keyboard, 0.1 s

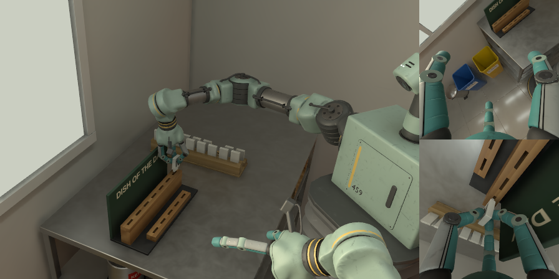R -71 854 1197, 14 98 16, -90 6 42, 10, tips 0 -19 147, 9 6 146, -9 5 146. L 114 628 559, -58 65 49, 61 -5 79, 142, tips 0 82 147, 71 -41 147, -71 -41 147. Base. Camera 991, 3 54 84, 100 -6 0

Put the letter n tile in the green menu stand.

R> a1 f2 x10
